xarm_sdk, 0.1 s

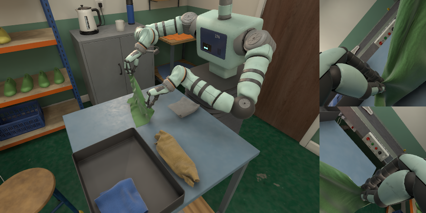R 555 -104 167, 18 1 -98, 98 7 18, 0, tips 13 32 105, 19 41 105, 4 40 105. L 554 80 78, 37 -4 -93, -93 8 -37, 0, tips 14 -33 105, 18 -43 106, 5 -41 104. Base. Camera 858 672 576, -41 -68 -60, -85 52 -1
right.set_servo_cartesian([555.4, -103.8, 166.9, 169.7, 0.1, 94.0])
right.set_gripper_position(0)
right.move_thumb(12.9, 31.9, 104.8)
right.move_index(18.7, 41.1, 105.2)
right.move_middle(3.9, 40.0, 105.5)
left.set_servo_cartesian([554.4, 79.6, 77.6, -158.3, -0.2, -95.1])
left.set_gripper_position(0)
left.move_thumb(13.9, -32.9, 104.8)
left.move_index(17.9, -43.4, 105.9)
left.move_middle(4.7, -41.3, 104.2)
base.move(0.0, 0.0, 0.0)

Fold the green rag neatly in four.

right.set_servo_cartesian([540.6, -104.0, 154.3, 169.3, 0.2, 94.0])
right.move_thumb(16.5, 60.4, 91.0)
right.move_index(14.8, 22.4, 95.7)
right.move_middle(4.3, 29.8, 99.6)
left.set_servo_cartesian([540.9, 79.5, 64.2, -156.4, 0.0, -95.1])
left.move_thumb(15.9, -60.6, 91.0)
left.move_index(15.5, -23.6, 95.6)
left.move_middle(3.7, -34.6, 100.9)
base.move(-0.1, 0.0, 0.0)
